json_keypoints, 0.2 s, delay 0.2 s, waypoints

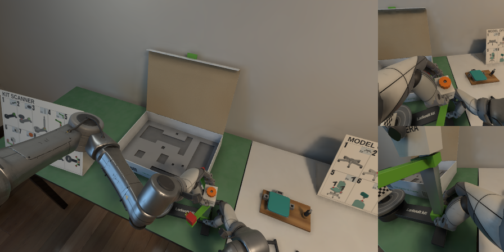R 505 -91 873, -16 65 -75, 97 25 1, 32, tips 15 27 134, 26 75 135, 8 75 135, -11 47 60. L 506 -81 1051, 16 -50 -85, -96 -27 -2, 46, tips 13 -17 134, 26 -79 136, 7 -80 135, -11 -47 60. Base. Camera 204 -161 1678, 62 33 -72, 49 -87 2
{"right": {"points": [524.7, -168.3, 962.8, 480.5, -97.2, 873.1, 530.5, -84.3, 873.5], "thumb": [14.8, 27.4, 134.1], "index": [26.2, 75.0, 135.4], "middle": [7.8, 75.4, 135.5], "ring": [-10.9, 46.8, 60.3]}, "left": {"points": [486.8, -20.6, 1152.4, 474.1, -90.1, 1049.9, 537.6, -72.0, 1051.1], "thumb": [13.1, -17.4, 134.1], "index": [25.7, -79.5, 135.5], "middle": [6.8, -79.7, 135.0], "ring": [-10.8, -46.6, 60.3]}, "base": [0.0, 0.0, 0.000]}

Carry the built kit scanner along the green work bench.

{"right": {"points": [523.7, -167.9, 955.6, 488.0, -93.7, 866.4, 524.0, -85.0, 866.9], "thumb": [16.8, 66.4, 118.1], "index": [23.4, 54.0, 128.5], "middle": [5.9, 56.2, 127.3], "ring": [-10.9, 46.2, 60.4]}, "left": {"points": [486.1, -19.2, 1141.4, 480.2, -86.8, 1039.2, 529.1, -73.3, 1040.1], "thumb": [13.1, -48.4, 127.1], "index": [24.5, -65.1, 132.5], "middle": [6.6, -66.3, 131.6], "ring": [-10.8, -45.9, 60.7]}, "base": [-0.5, -0.7, 0.000]}
